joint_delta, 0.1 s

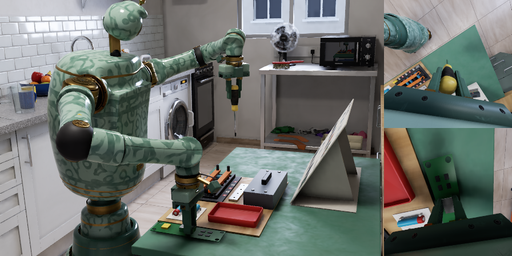R joints 82 66 -92 113 -131 90 30, 433 -318 21, 1 0 -100, -11 -99 -1, 23. L joints 117 62 -87 113 -127 136 131, 430 310 274, -3 5 -100, 78 63 1, 29. Torso joints 277. Base. Camera 768 -1375 568, -28 93 -24, 96 28 -3

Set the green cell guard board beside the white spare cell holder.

R494499499497498494502477 L500500500500500500500490 B500500500
